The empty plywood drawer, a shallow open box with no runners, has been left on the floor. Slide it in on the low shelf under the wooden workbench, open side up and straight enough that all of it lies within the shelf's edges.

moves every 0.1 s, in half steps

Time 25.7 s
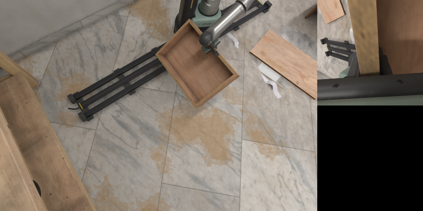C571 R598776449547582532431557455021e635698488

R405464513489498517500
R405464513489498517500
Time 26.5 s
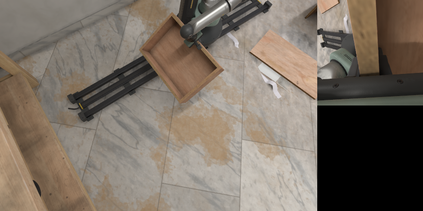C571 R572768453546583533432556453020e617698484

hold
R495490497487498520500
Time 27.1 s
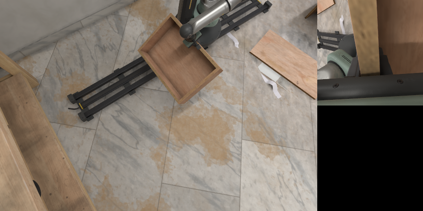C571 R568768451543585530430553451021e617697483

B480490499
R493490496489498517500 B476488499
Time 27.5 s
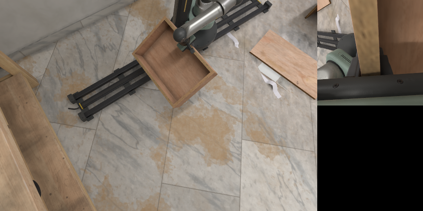C571 R558768444542585530430552451022e607697476

R494490494 B463481499
R494490494489500517500 B460478499
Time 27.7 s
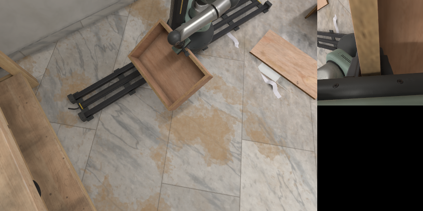C571 R550768438543585530430552451023e600697471

B457477499
B453476499
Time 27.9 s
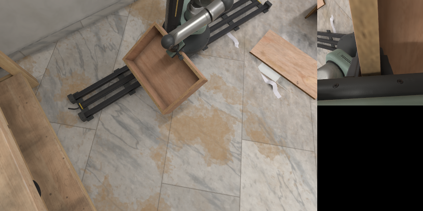C571 R540768432542585530430552451023e591697465

B450474499
B447472500
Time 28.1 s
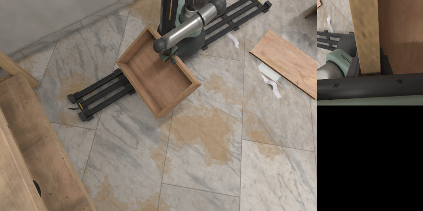C571 R530768424542586530430552451023e581697458

B445471500
B443470499
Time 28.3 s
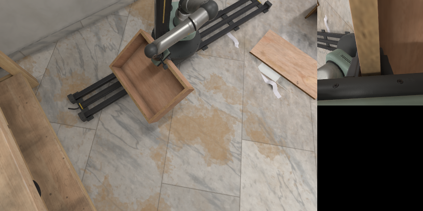C571 R518768416542586530430552451023e569697450

B441468499
B440468499
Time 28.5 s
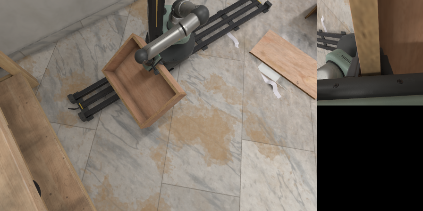C571 R506768407542586530430552451023e557697441

B438468499
B437466499
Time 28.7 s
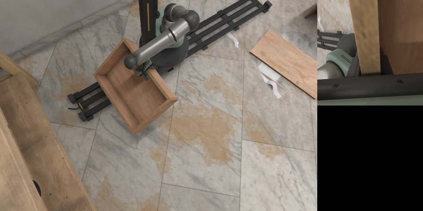C571 R492768399542586530430552451023e544697432

B436465499
B436466499
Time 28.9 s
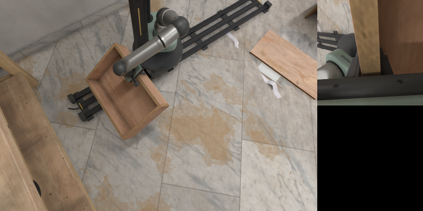C571 R479768389542586530430552451023e531697423

B436466499
B436466499
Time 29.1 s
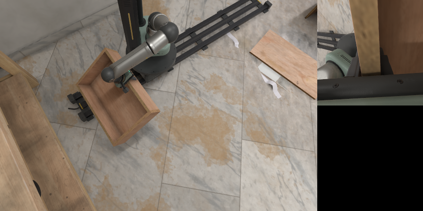C571 R465768380542586530430552451023e517697413

B437466499
B438467499
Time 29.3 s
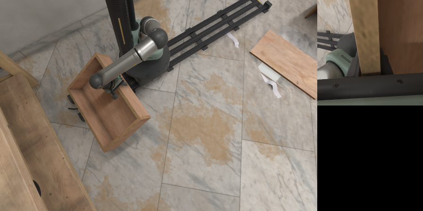C571 R452768371542586530429552451023e504697404

B439468499
B441468499
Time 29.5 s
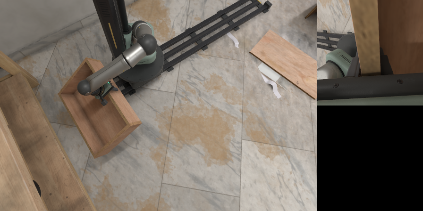C571 R439768362542586530429552452023e491697395

B443468499
B445470499
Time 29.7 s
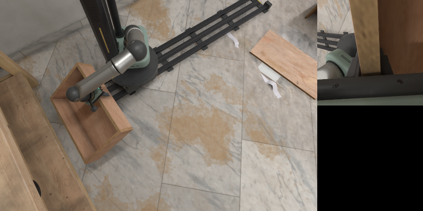C571 R427768353542586529429552452023e479697386

B447472499
B450473499
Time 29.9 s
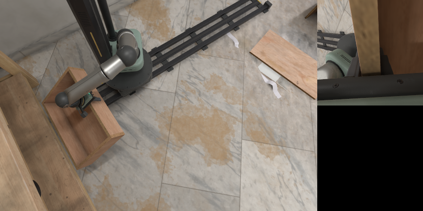C571 R416768346543586529429552452023e468697379

B453474499
B456476499
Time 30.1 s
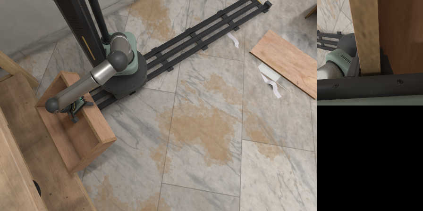C571 R407768339543586529429552452023e458697372

B459478500
B463479500
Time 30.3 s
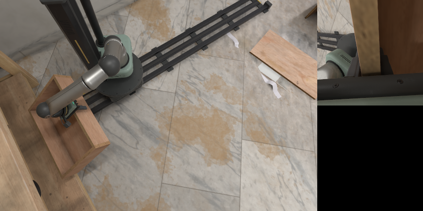C571 R398768333543586529429552452023e449697366

B467482499
B471485499
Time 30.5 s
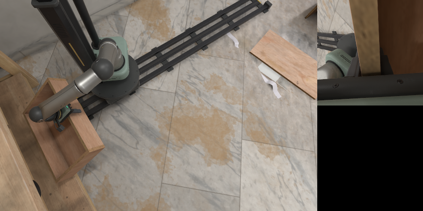C571 R391768329543586529429552452023e442697361

B475486500
B479488500
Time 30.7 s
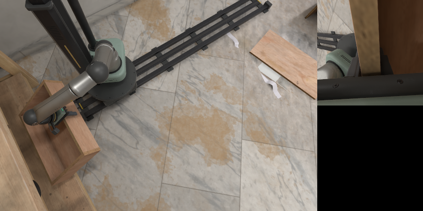C571 R386768325543586529429552452023e436697357

B484491500
B488494500
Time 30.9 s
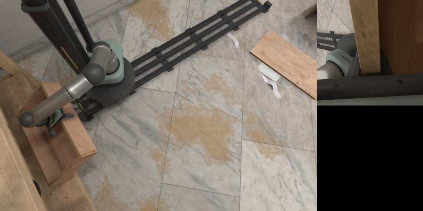C571 R383768323543586529429552452023e433697354

B492496500
hold
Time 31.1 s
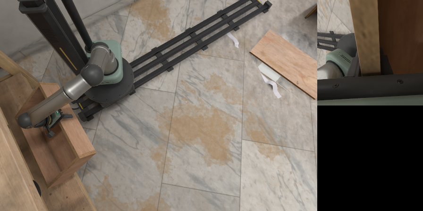C571 R382768322543586529429552452023e431697353

hold
hold
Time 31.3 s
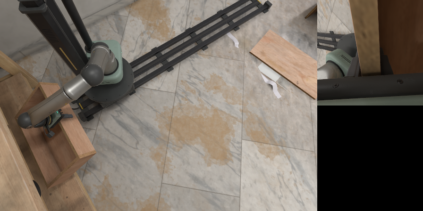C571 R382768322543585529429552452023e431697353

hold
R493490496489500517500
hold
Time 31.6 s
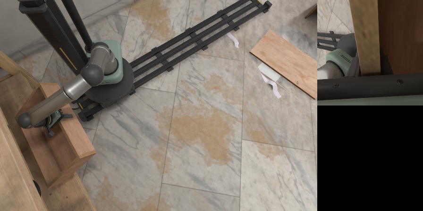C571 R382768322543586529429552452023e431697353

hold
R494512490489498517500
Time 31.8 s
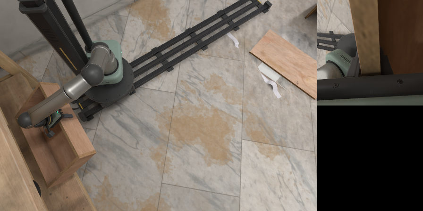C571 R382768323543586529429552452023e431697353

R487536482487498520500
R477552472487496520500
